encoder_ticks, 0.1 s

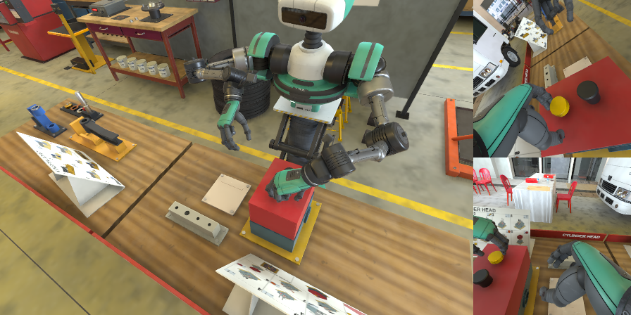R joints 87 55 -67 126 60 -74 96, 492 -74 1118, 14 52 -84, 97 -26 0, 46, tips 15 16 124, 24 77 125, 6 77 125, -10 40 66, -21 39 59. L joints 72 27 -39 72 82 -92 -44, 584 124 1052, 1 1 -100, -22 98 0, 50, tips 15 -16 124, 21 -84 125, 7 -77 125, -10 -40 66, -22 -39 60. Torso joints 275. Base. Camera 962 235 1647, -55 -40 -73, -50 86 -10
3042,2675,1291,3476,2736,1200,3142,46,15,16,124,24,77,125,6,77,125,-10,40,66,-21,39,59,2870,2361,1603,2868,2979,1005,1546,50,15,-16,124,21,-84,125,7,-77,125,-10,-40,66,-22,-39,60,275,0,0,2048

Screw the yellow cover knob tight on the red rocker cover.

3044,2681,1294,3490,2737,1196,3149,46,15,15,124,24,78,125,6,77,125,-9,40,66,-21,39,60,2831,2398,1608,2986,2996,1002,1609,45,15,-16,124,23,-74,125,7,-77,125,-10,-41,65,-21,-39,60,275,1,0,2048
